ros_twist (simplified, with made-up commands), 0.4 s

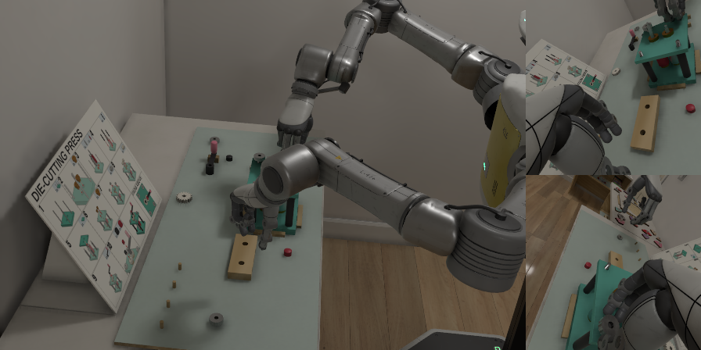R 581 -43 142, 0 0 -100, 34 94 0, 24, tips 15 30 134, 25 70 135, 6 70 135, -11 46 60. L 640 312 160, -1 -1 -100, -64 76 0, 39, tips 14 -23 134, 25 -79 135, 7 -78 135, -11 -43 71. Base. Camera 562 1414 958, 6 -86 -51, -99 -10 5

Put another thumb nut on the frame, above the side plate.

right_twist: {linear: {x: 0.004, y: -0.048, z: 0.077}, angular: {x: 0.00, y: 0.00, z: -0.11}}
right_gripper: {position: 0.030}
right_thumb: {thumb_x: 0.000, thumb_y: -0.007, thumb_z: 0.000}
right_index: {index_x: 0.000, index_y: 0.010, index_z: 0.000}
right_middle: {middle_x: -0.001, middle_y: 0.008, middle_z: 0.000}
right_ring: {ring_x: 0.000, ring_y: 0.000, ring_z: 0.000}
left_twist: {linear: {x: 0.088, y: 0.146, z: -0.140}, angular: {x: 0.00, y: 0.00, z: 0.00}}
left_gripper: {position: 0.039}
left_thumb: {thumb_x: 0.000, thumb_y: 0.000, thumb_z: 0.000}
left_index: {index_x: 0.000, index_y: 0.000, index_z: 0.000}
left_middle: {middle_x: 0.000, middle_y: 0.000, middle_z: 0.000}
left_ring: {ring_x: 0.000, ring_y: 0.000, ring_z: 0.000}
cmd_vel: {linear: {x: 0.000, y: 0.000}, angular: {z: 0.000}}
